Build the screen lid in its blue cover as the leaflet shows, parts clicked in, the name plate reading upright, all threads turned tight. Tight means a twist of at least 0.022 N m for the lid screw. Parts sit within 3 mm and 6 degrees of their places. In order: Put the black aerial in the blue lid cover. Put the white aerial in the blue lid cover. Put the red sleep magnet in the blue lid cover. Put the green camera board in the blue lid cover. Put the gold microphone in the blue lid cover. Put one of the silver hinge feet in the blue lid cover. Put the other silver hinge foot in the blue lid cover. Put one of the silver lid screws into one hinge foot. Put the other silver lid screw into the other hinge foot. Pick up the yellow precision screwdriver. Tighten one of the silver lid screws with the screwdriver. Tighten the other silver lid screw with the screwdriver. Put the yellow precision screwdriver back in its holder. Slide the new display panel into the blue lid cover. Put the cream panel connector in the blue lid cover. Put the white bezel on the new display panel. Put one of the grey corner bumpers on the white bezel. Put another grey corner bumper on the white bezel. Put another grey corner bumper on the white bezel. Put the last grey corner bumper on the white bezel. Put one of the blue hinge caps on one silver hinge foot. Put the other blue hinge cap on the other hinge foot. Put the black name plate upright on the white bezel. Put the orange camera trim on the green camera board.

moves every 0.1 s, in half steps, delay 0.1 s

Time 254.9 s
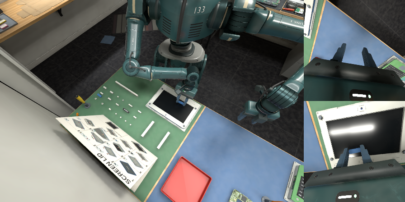C561 R540692350484596476415500553035e474636371 L604661310500600500596500471050e658592361

R574502502498508498500
R550506502498506498500
R530510502e534494499
R514506501500502500500e516490495
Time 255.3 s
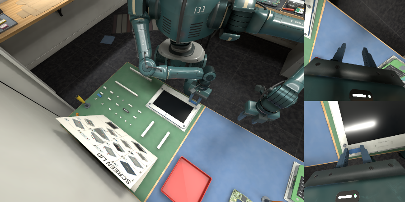C561 R557693351483596477419500559035e491637372 L604661310499600500596501471050e658592361

hold
R500500500
hold
hold
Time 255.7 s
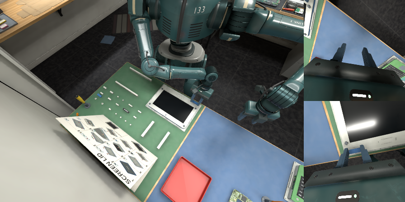C561 R559693351483596477420500560035e493635371 L604661310499600500596501471050e658592361

Re499488492
Re501476486
Re501472484
R500502500
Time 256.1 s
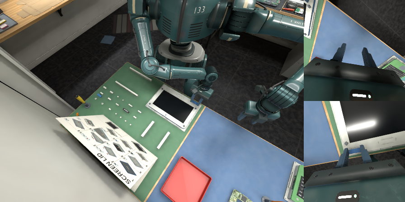C561 R559694351483596477420500559035e493633369 L604661310499600500596501471050e658592361

R498504500
R500506500
R500506500
R500506502
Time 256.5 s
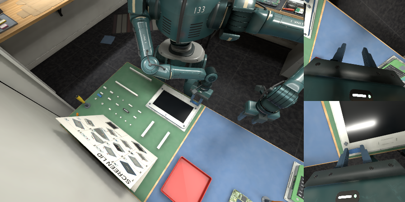C561 R558694351483596477420500560035e493631368 L604661310499600500596501471050e658592361

R500504500
R500504500
R500504500
R500504500
hold
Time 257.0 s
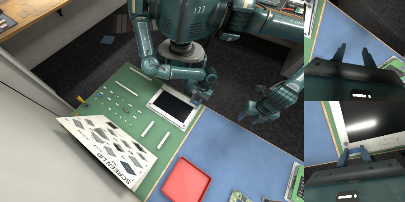C561 R558695351483596477420500560035e493632369 L604661310499600500596501471050e658592361

hold
R500502500
R500500500500500500510
R500500500500500500505
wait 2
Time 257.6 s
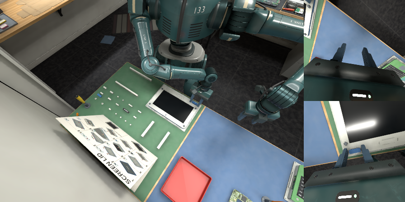C561 R559695351483596477420500559040e493632369 L604661310499600500596501471050e658592361

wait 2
R502496506526500480500
R507492509549500464500e446522506
R502492504538500473500
R502496500513500489475
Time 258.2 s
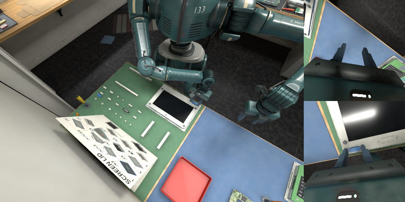C561 R559694352496600494420500560040e488634369 L604661310499600500596501471050e658592361

hold
hold
hold
hold
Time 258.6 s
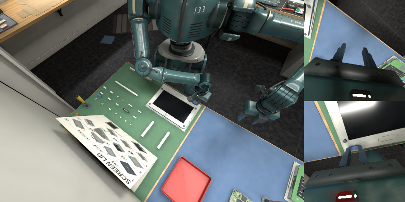C561 R560694352501600500420500560019e486635369 L604661310499600500596501471050e658592361

hold
hold
R498504500
R498508500
R500512500
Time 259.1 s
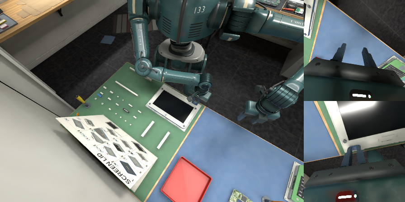C561 R559694352501600500420501560015e486635370 L604661310499600500596501471050e658592361

R500512500
R500514500
R500520500
hold
hold
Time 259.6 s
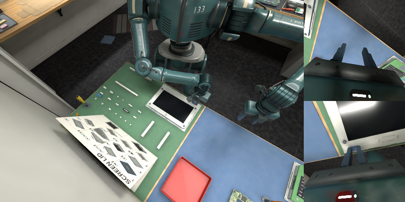C561 R559695352501600500420501560015e486635370 L604660310499600500596500471050e658592361

hold
R500514500
R500510500
R500500500
R500494500
R500492500
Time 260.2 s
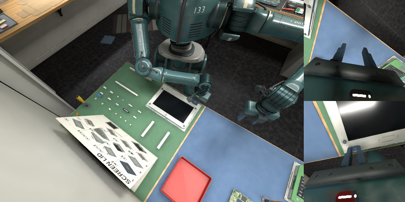C561 R559695352500600500420500560015e486635370 L604661310499600500596501471050e658592361

hold
hold
hold
R500492500
R494484502500496500500
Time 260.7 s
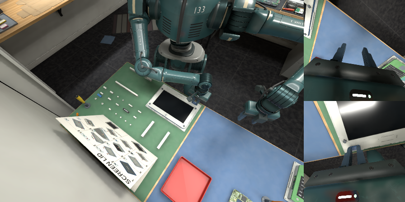C561 R559694352501600500420500560015e486635369 L604661310499600500596501471050e658592361

R462486505500476500500
R424494508500454502500
R395500511500438502500
R383502516500430500530
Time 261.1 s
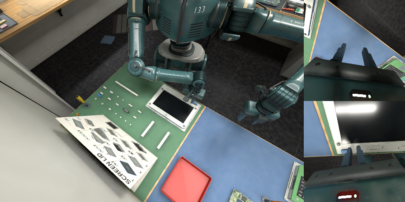C561 R548691353500600500408500539015e477633368 L604661310499600500596501471050e658592361

R377500516502426500500
R375500516502426500500
R377500514502426500500
R377500514500424502500
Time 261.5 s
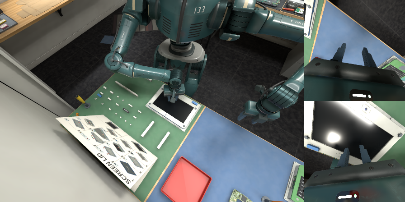C561 R522691356501600500401501486037e451626371 L604661310499600500596501471050e658592361

R377500516500424502500
R377500516500426502500
R375500514500426500500
R375500512502424500500
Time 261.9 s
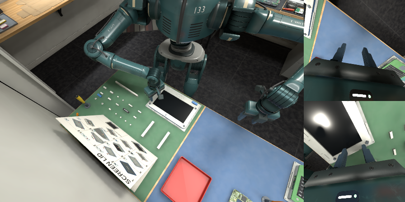C561 R498691359500600500420500441045e429617382 L604661310499600500596501471050e658592361

R377500514502424502500
R375500514500424502500
R377500514500426500500e447452585
R377500514500426500500
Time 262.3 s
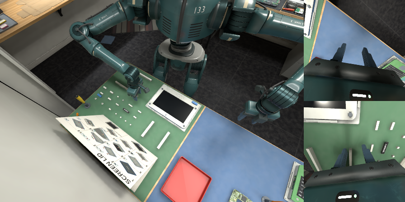C561 R468691362501600500470500405045e413607400 L604661310499600500596501471050e658592361

R375500514500424500500
R377500516500424502500
R377500516500424502500
R377500514500424500500
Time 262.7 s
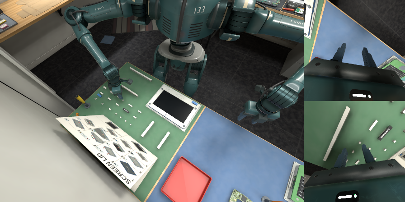C561 R441691366501600500524500403045e405599418 L604661310499600500596501471050e658592361

R379500516502426500500
R385500516500430502500
R403504512500440502500
R420510509500454502500e499494510
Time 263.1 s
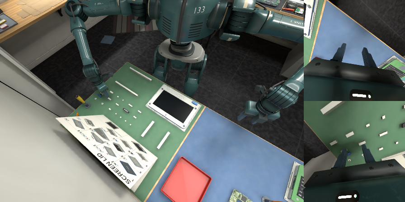C561 R416691369501600500569499428045e403597431 L604661310499600500596501471050e658592361

R444516507500474500500
R466518503500490500500
R486514503
hold
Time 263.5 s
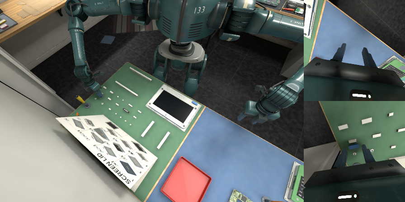C561 R405695370501600500580499441045e403597432 L604661310499600500596501471050e658592361

R500500500
hold
R500502498
R500512498
R500522500500502502500
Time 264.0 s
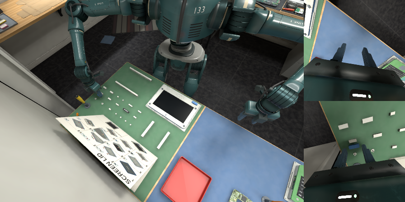C561 R405695370501600500580499441045e403597432 L604661310499600500596501471050e658592361

R500524500
R498522500
hold
R500504500
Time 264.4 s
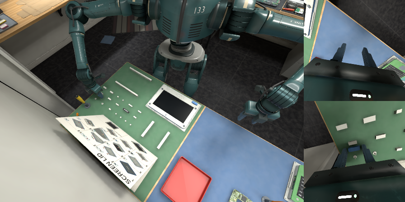C561 R405700370500600501580500440045e404599429 L604661310499600500596501471050e658592361

hold
R500500500500500500460
R500500500500500500460
R500500500500500500460
R500500500500500500464
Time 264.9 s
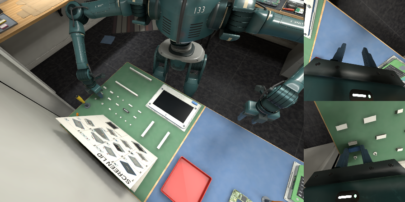C561 R405700370500600500580500440035e404599429 L604661310499600500596501471050e658592361

hold
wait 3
R500492500
R504480500
R516462501
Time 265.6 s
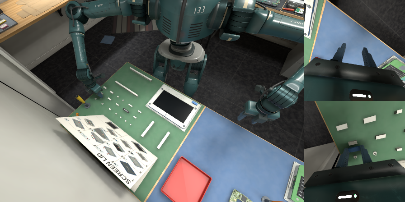C561 R405699370500600500580500440035e404599429 L604661310499600500596501471050e658592361

R536452503
R571466506
R601488510
R615500511
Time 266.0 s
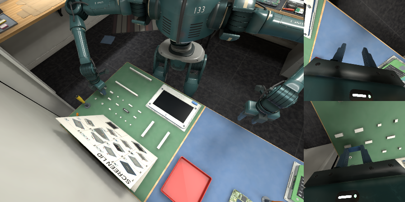C561 R416692371500600500580500440035e403597433 L604661310499600500596501471050e658592361

R617502512e502504470
R615502513e503504460
R615502511500500498500e506508447
R617502510e511516437
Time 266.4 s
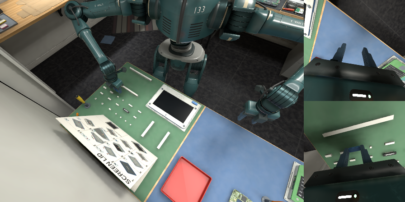C561 R442692373500600500580500440035e404598427 L604661310499600500596501471050e658592361

R615502511e516518426
R617502512
R615502513
R615502511
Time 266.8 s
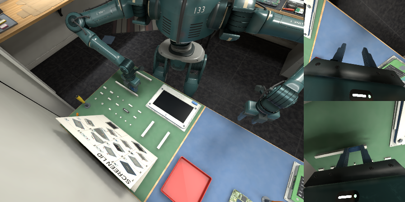C561 R467692376500600501580500440035e407602411 L604661310499600500596501471050e658592361

R615502511
R615502511
R615502513
R611502511
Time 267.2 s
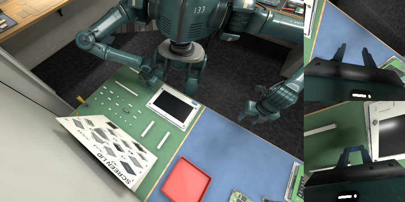C561 R492693379500600501580501440035e419611391 L604661310499600500596500471050e658592361

R605502511e589538430
R591502511500498498500
R571504506
R550508504
